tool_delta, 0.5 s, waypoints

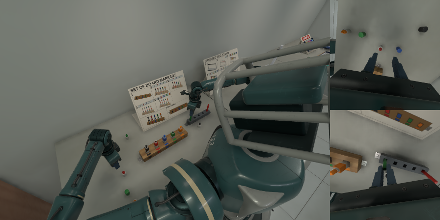R 178 712 679, 0 100 0, 44 0 90, 10. L -240 669 317, 0 100 0, -71 0 70, 42. Base. Camera 811, 0 71 71, 100 0 0

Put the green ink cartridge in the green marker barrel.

R501495453500500512497 L500500501 B500500500
